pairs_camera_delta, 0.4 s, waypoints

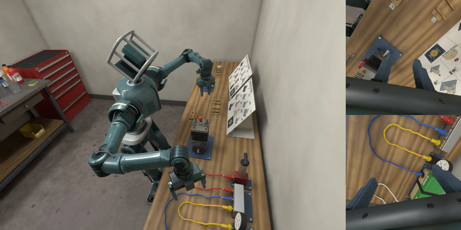R 66 300 706, 20 78 59, 93 -34 13, 110. L 222 -146 1218, 10 77 63, 97 -23 12, 40. Base. Camera 992, -9 -77 -63

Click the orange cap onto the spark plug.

done
